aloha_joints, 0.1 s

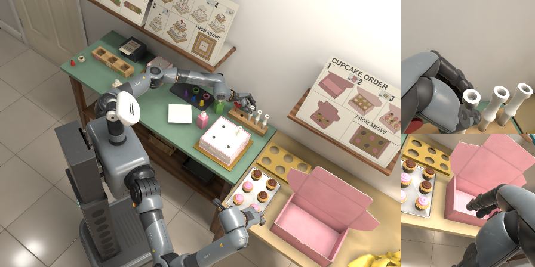R joints -20 68 71 104 -95 106 170, 330 -509 318, 0 0 -100, 100 0 0, 96, tips 17 -13 122, 29 106 123, 6 107 125, -18 107 121. L joints 78 41 -80 51 -96 22 -108, 807 44 121, 29 -68 -67, -92 -39 0, 11, tips 17 -31 124, 24 -57 124, 6 -60 124, -13 -40 61. Torso joints 574. Base. Camera -193 -824 1632, 36 46 -81, 86 -50 10
[1.360, 0.707, -1.389, 0.897, -1.671, 0.391, -1.883, 0.11, 0.017, -0.031, 0.124, 0.024, -0.057, 0.124, 0.006, -0.060, 0.124, -0.013, -0.040, 0.061, -0.342, 1.184, 1.238, 1.813, -1.655, 1.852, 2.964, 1.00, 0.017, -0.013, 0.122, 0.029, 0.106, 0.123, 0.006, 0.107, 0.125, -0.018, 0.107, 0.121, 0.574, 0.000, 0.000, 0.000]

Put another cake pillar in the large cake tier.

[1.369, 0.715, -1.387, 0.906, -1.670, 0.402, -1.878, 0.00, 0.017, -0.038, 0.122, 0.024, -0.054, 0.123, 0.006, -0.057, 0.123, -0.013, -0.040, 0.059, -0.343, 1.183, 1.239, 1.814, -1.655, 1.852, 2.964, 1.00, 0.017, -0.013, 0.122, 0.029, 0.106, 0.124, 0.006, 0.107, 0.125, -0.018, 0.107, 0.121, 0.574, 0.000, 0.000, 0.000]
